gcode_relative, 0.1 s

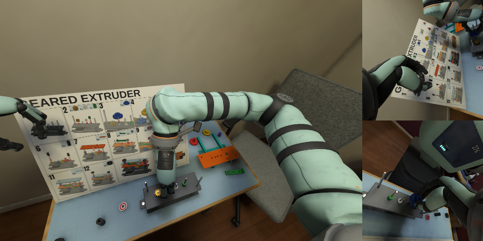R 352 -81 115, 0 -2 -100, -93 36 -1, 12, tips 13 26 104, 21 51 105, 6 51 105. L 464 161 252, 1 0 -100, -66 75 -1, 20, tips 13 -23 105, 20 -56 105, 5 -56 105. Base. Head -21 29. Camera 236 -31 481, 63 -32 -71, -35 -93 11

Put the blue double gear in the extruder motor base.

T1 G91 G1 X-0.1 Y-0.1 Z-0.5 A0.0 B0.0 C0.0 S0.5
T2 G91 G1 X0.1 Y-0.4 Z0.0 A0.0 B0.0 C0.0 S20.8
